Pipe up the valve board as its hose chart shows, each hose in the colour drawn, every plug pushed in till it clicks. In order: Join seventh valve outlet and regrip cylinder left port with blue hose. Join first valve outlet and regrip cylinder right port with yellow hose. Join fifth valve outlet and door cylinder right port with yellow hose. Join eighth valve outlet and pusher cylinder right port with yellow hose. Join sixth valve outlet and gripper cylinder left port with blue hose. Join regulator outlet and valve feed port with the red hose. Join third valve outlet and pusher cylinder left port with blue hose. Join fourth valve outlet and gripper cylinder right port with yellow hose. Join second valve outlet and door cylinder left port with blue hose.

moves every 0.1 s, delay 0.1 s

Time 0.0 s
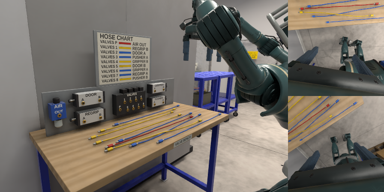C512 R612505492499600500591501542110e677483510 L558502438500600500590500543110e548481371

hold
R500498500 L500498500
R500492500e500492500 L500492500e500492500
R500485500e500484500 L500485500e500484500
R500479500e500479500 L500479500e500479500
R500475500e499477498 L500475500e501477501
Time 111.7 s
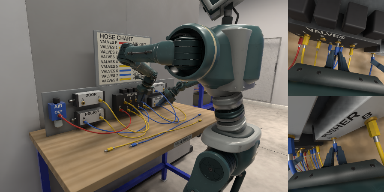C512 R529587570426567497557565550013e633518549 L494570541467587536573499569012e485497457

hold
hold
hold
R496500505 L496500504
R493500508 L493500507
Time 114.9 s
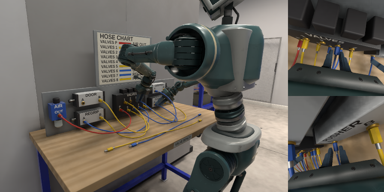C512 R527587572426567497557565551021e632519549 L492570543467587536573499569020e485497457

R516482501 L505488495
R526471501 L506481492
R531466498500502499500 L504479487500497501500
R531466492499508496500 L499485476500492500500
R526472485499512494500 L494494466500488500500
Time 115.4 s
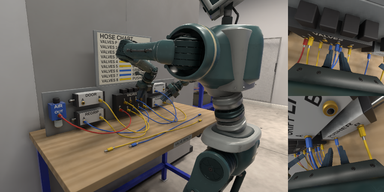C512 R540574572427568500560564549021e648508548 L495562538465587535570500571020e481490453

R521478482499514492500 L489501461500485500500
R518484481498515491500 L488505461499484500500
R517488481499516491500 L488505460499484500500
R517491482499517492500 L488504460500484500500
R518494482499517492500 L488504460500484500500
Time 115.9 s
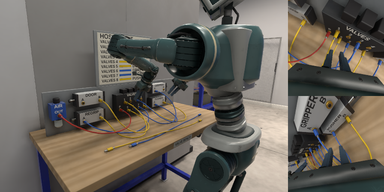C512 R550564563440578516578554531021e656502545 L490562518457587525550499587020e475488446

R518497481499516491500 L488504460499484500500
R518500482499517491500 L488504460499484500500
R518504482499517492500 L489504461500484500500
R518508481499516491500 L489503460500484500500
R518510481499516491500 L490503460499484500500
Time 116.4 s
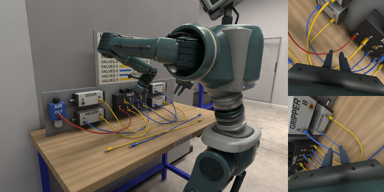C512 R561562553461586532591541502021e656501545 L483564496452587511521499598020e468488435

R519513480500516491500 L489503461499484500500
R519515480500516491500 L489503461499484500500
R519515480499516491500e477506507 L490504460500483500500
R519515480499516491500 L490506461500484500500
R519514480500517491500 L489507460499484500500e493501474
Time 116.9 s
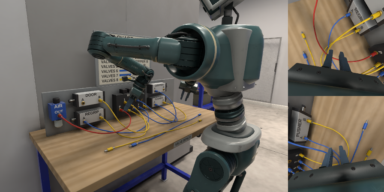C512 R572570541490591540593524470021e644506549 L477566471451587495487499599020e461490418

R519514479499517491500 L489509459499484500500
R520513478499516491500 L490512458500484500500
R521512477500516491500 L490515457500484500500
R520511477500516491500 L489516458500484500500
R520512477499516492500e482513499 L490518458499484500500
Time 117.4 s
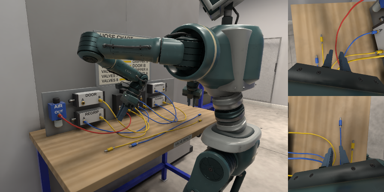C512 R584577529518590539581509443021e633514551 L471573448455587480457499590020e458493401

R520513477499517492500e481506501 L490520457499484500500
R517515481500514493500e480503501 L492521464500487500500e502513470
R510520489500508495500e485504500 L495524479500492500500e501517482
R504521495e492506499 L498522492
R501515499500501500500 L499514499
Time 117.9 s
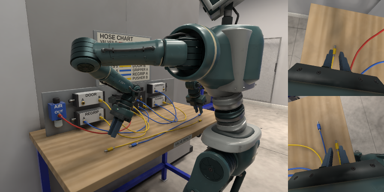C512 R592586520537587532567499425021e625517551 L466585430461587470438500578020e459501389

R500507500 L500507500
R500502500 L500503500
hold
hold
hold
hold
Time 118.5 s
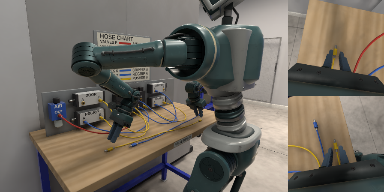C512 R592589519537587532566500425021e624518551 L466588430461587470438500579020e459502390

hold
hold
L499500501
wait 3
R502508503500501499500 L500508501500498500500
R503516506 L500516501500496500500
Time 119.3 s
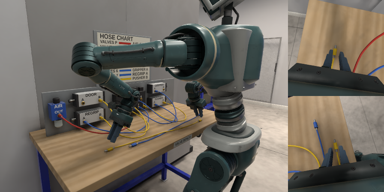C512 R592590520537587532566499425021e625519550 L466589431461587469437500578020e459502391

R502519506 L500519501500497500500
R501518503501500500500 L500519501
R500514500 L500515500
R500509500 L500509500
L501504500
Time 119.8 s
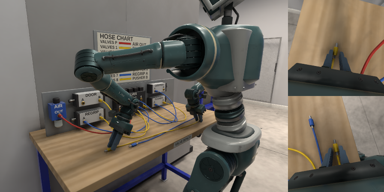C512 R593598521538587532565500424021e624522549 L466598431462587468435500576020e459507394

R500502500
hold
R500502500499500500479 L500502500500500500479
hold
hold
hold
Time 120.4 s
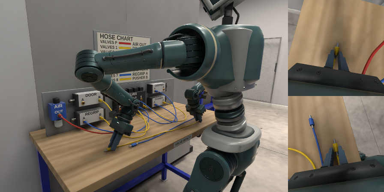C512 R593598522538587533566500424014e624522549 L466598431462586468435500576013e459507395

hold
hold
R500493500 L499492502
R498482500 L499482504
R495467505500498500500 L501468509500502500500
R493457510500494500500e503475506 L502457515500505500500
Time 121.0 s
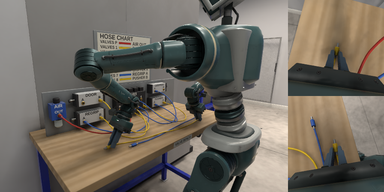C512 R592595522538587532566499424013e625520550 L466594432462587468435499576012e459505393

R490456517500489500500e500465507 L505456525500510500500
R488459522500485499500e503463507 L508460532500514500500
R488463525500483499500e510468504 L509464537499516500500
R488467526500483500500 L510468538499517500500
R487470526500482500500 L512471539500518500500
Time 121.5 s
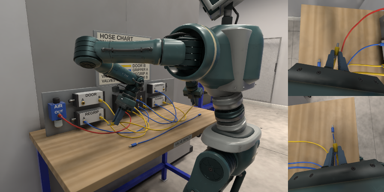C512 R587572532530587539581499441013e628503553 L469572446456587477452500588012e458495400

R487474525500482500500 L513475538500517500500
R487479526500481501500 L513480537500517500500
R488483526501481501500 L514484537501518500500e506487526
R489487524501482500500 L515488536501518500500
R489491523500482500500 L515491536500517500500
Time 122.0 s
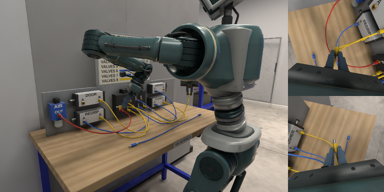C512 R579558547512587548597500476013e640494551 L478558469450587495488499599012e461487418

R488494524500482500500 L517495537500517499500
R489497524500482500500 L517497536500517500500
R490498523500481500500 L517498535501517500500
R489498523500481501500 L518499535501518500500
R489498523500482501500 L518500536500518500500
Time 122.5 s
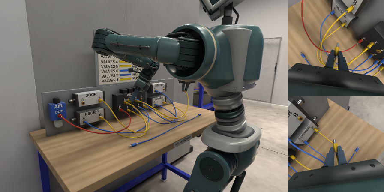C512 R573556560495587549599499512013e648493548 L487556490451587511521500598012e466486432

R490496523500482500500 L518500538500517500500
R490493524500481500500 L519499541500517499500
R490491524500482501500 L520499542500518499500
R491488524500482501500 L520500545501518500500
R492487524501482500500 L520500547501517500500
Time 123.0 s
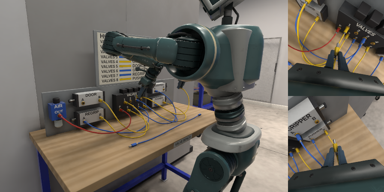C512 R567553573478588543589500545013e654493546 L498555512458587526553500585012e474487445

R490488525501482500500 L519501549500517500500
R489490525500483500500 L516503547500516500500
R488499521500489500500 L505508535501510500500
R488508516501496500500 L494512522501504500500
R491509510 L491511512
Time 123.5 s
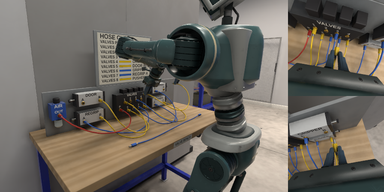C512 R561549586467587536574501567013e650492548 L505558535466587536572500569012e483491455

R495506505 L494506505
L498502501
hold
R500500500
L500500500
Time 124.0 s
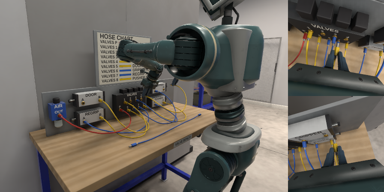C512 R559551588467587536574500567013e649493548 L502560537466587536573500569012e483492456

hold
hold
hold
hold
R496505498 L502505504
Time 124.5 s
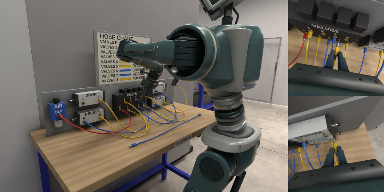C512 R559551588467587536574500567013e649493548 L502560537466587536573500569012e484492456

R490511497 L504510509
R484518495 L506517516
R480522494e478501507 L507522520
R482518498e480501506 L504518519
R485509503 L499510515
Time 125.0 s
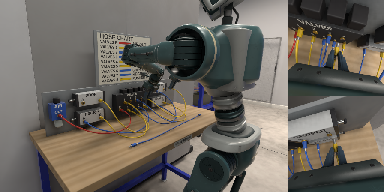C512 R553559586467587536574500567013e642494551 L505567544466587536572500569012e490498461

R490504505 L496504510
R494500505 L495501506
R496499505 L496500505
R496500504 L496499505
R497500504500500500500
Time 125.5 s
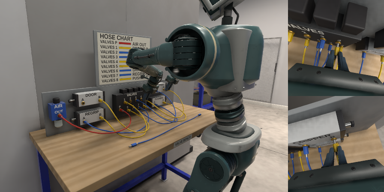C512 R547561588467587536574500567013e636494552 L503570549466587536573500569012e493501463

L498500502
L498500502501501500500
hold
hold
R496500505 L496500505
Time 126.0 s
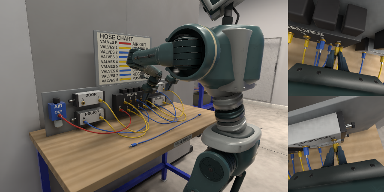C512 R547561589467588535574500567013e636494552 L503570550467587536573500568012e493501463

R493500508 L493500508
R492500509 L492500508
R491500510 L491500510
L492500509
hold
